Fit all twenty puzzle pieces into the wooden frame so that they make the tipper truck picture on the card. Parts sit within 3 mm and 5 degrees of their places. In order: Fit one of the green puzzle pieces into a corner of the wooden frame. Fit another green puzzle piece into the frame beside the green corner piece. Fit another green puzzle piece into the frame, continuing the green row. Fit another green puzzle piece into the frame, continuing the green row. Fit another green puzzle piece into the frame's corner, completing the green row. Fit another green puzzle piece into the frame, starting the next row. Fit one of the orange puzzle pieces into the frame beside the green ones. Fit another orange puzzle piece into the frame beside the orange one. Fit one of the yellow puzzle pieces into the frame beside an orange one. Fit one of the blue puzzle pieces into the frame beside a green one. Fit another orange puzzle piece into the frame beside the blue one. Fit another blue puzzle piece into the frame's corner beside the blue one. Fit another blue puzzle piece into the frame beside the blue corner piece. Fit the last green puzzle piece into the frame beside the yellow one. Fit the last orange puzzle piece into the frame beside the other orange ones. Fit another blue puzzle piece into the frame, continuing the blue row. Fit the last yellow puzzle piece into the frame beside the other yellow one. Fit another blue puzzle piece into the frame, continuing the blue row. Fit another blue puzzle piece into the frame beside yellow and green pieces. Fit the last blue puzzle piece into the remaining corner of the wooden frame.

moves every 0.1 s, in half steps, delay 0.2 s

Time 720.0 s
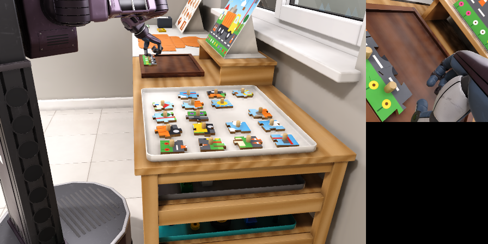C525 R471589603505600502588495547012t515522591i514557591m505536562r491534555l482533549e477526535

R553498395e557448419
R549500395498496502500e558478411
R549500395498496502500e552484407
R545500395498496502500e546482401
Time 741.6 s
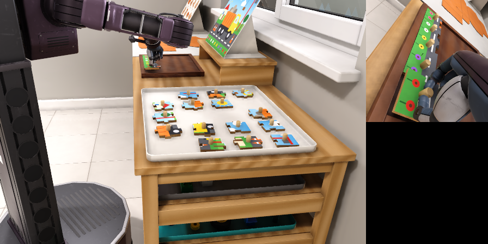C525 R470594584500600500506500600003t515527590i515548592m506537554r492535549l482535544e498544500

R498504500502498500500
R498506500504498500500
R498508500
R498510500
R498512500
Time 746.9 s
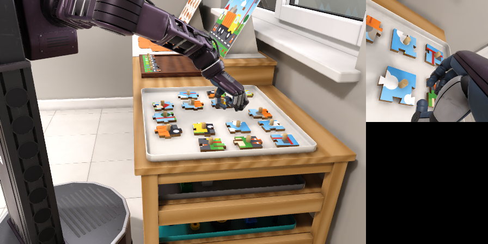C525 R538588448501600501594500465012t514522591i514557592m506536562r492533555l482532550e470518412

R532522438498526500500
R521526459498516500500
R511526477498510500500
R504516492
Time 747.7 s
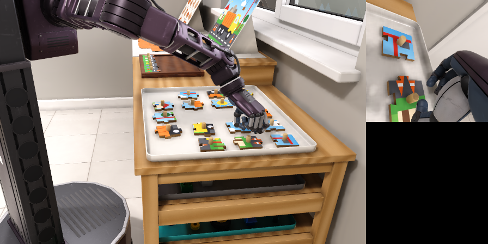C525 R546595430500600500583499444012t514522591i514557592m506536562r492533555l482532550e473520414

hold
hold
R500498504
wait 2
R500500502
hold
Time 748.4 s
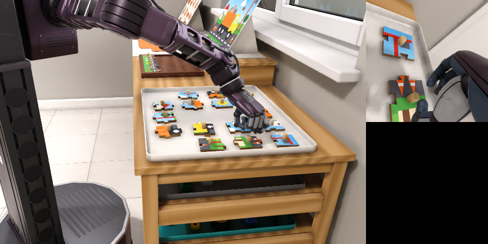C525 R546595430500600499583499444012t514522591i514557592m506536562r492533555l482532550e473520414

hold
R502510502502500500500e510496507
R502522502t500502500i500499500
R502532502t500503499i500496499m500500499
R500530500t500504500i501495500m500501500
R500522502t500504500i501495500
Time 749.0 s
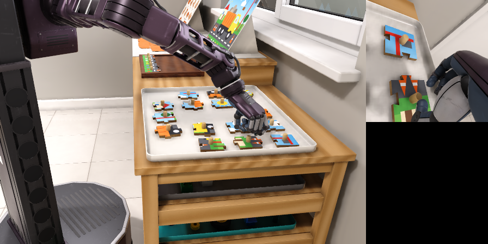C525 R547597430500600500583500445012t514522591i514557592m506536562r492533555l482532550e475519415

R498510500i500495500
R498504502i500495500
Rt500502500i500495500
R500500502t500498499i500499499
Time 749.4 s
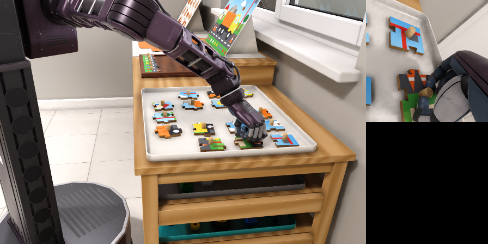C525 R547602430500600500583500444005t514527591i515551592m506537562r492533555l482532550e476521416

Rt501501499i501497498m500500499r499501499l500501499
Rt501503498i501497497m500500497r500500497l500500498
R498490502t501504498i501496498
R498474502t500504499m500500497r500500498l500500498
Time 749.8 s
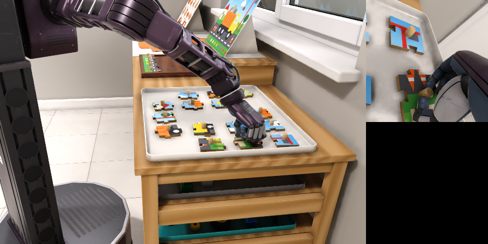C525 R547602430500600500583500444004t514526590i515548592m506537562r492534555l482533549e476521416

R500458502m500500497r500500498l501500498
R500444502t500504499r500500498
R500446502i500496499m500500497r500500498l500501498
R498456500
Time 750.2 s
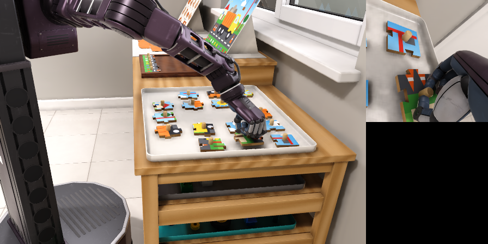C525 R547598430500600500583500444003t515527590i516548591m506537558r492534552l482533547e475520415

R498474502
Rm500500498r500501499l500501499
hold
hold
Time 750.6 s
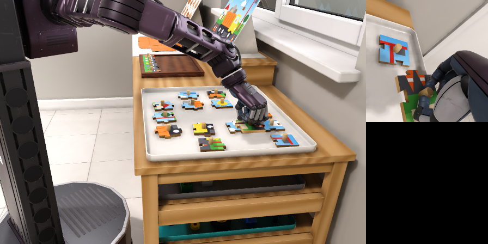C525 R547589430500600500583500445003t515527590i515548592m506537555r492534550l482534545e472517413

Rr499501499 B502503500
B507510500
B515520500
B522531500
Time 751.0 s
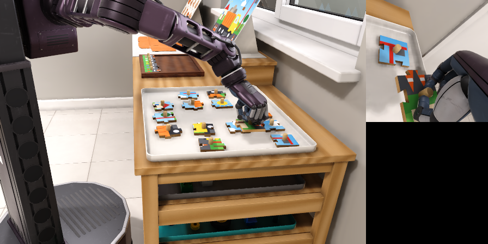C525 R547589431500600501583500445003t515527590i515548592m506537554r492535549l482535544e472517414

B529539500
B534546500
B537551500
B538553500
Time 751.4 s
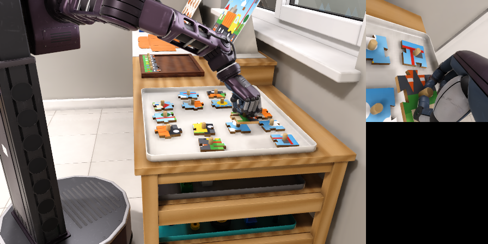C525 R545589445500600500583500445003t515527590i515548592m506537554r491535549l482535544e470517428

B537552500
B535549500
B531542500
B526535500
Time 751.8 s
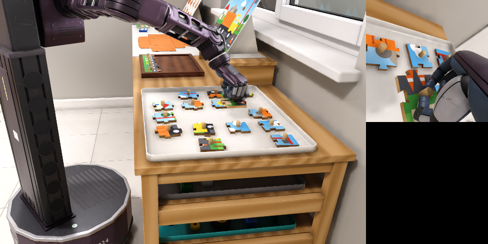C525 R541589472500600500583500445003t515527590i515548592m506537554r491535549l482535544e467517455

B519526500
B511516500
R498498498
hold
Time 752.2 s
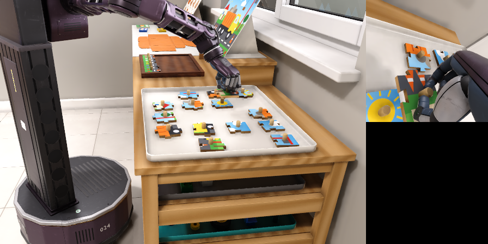C525 R539589491500600500583500445003t515527590i515548592m506537554r491535549l482535544e464517473

hold
hold
hold
hold
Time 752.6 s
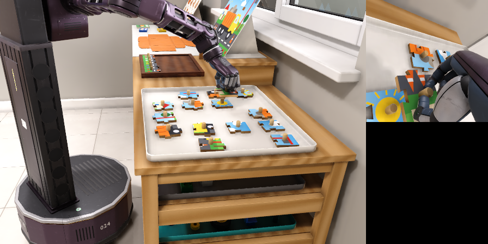C525 R539589492500600501583500444003t515527590i515548592m506537554r491535549l482535544e464517475

hold
R493500518500490500500
R484498539500478500500
R472498564500464500500
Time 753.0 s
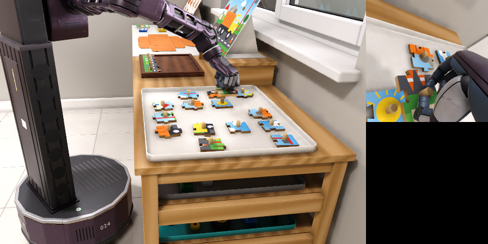C525 R539589492500600500583500444003t515527590i515548592m506537554r491535549l482535544e464517475

R465498582500454500500
R460500598500444500500
R457500608500438500500
R453500613500434500500
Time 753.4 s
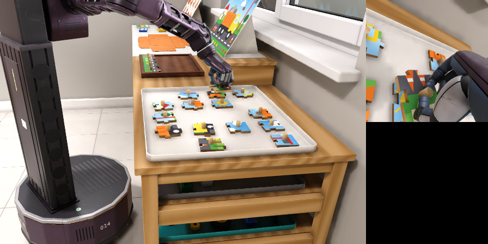C525 R534589503500600500593500464003t515527590i515548592m506537554r491535549l482535544e463516474

R453498611500434500500
R453498613502434502500
R455500613502434502500
R455500613500434500500
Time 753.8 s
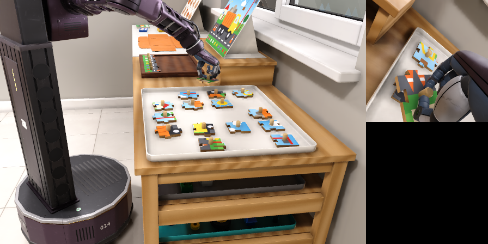C525 R525589525501600500600499508003t515527590i515548592m506537554r491535549l482535544e463516475

R453500611500436500500
R453500611502436500500
R453500611502434502500
R455500611500436500500
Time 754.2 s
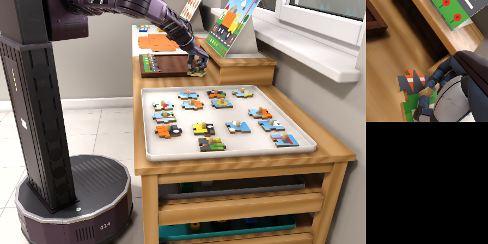C525 R516589547501600500586500551003t515527590i515548592m506537554r491535549l482535544e469519479

R455498611500436500500
R455498611500436500500
R453500611502434500500e548538567
R453500611502434500500
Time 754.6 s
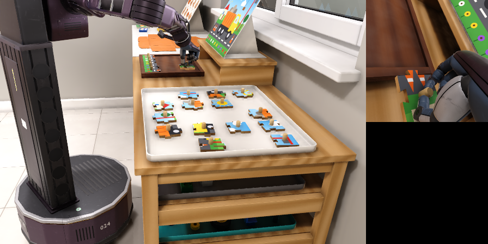C525 R507589570500600500555500584003t515527590i515548592m506537554r491535549l482535544e478527488

R455498611500436500500t501504499i501495497
R453500609500436500500
R453500611500434500500
R453498611502434500500
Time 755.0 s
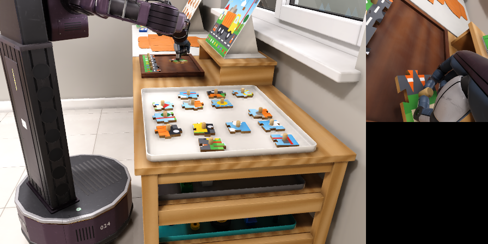C525 R497589592500600500512500599002t515527590i515547592m506537554r491535549l482535544e487535504

R453498611502436500500
R453498611500436498500
R453498611500436498500e501512640
R455498605500438498500
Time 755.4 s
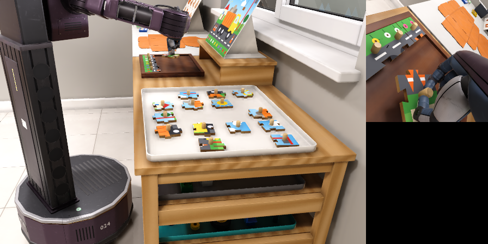C525 R488589614499600500467500595003t515527590i515547592m506537554r491535549l482535544e493541527

R458500598502442500500
R463506584502450500500
R470514568502458498500
R479522545500472498500
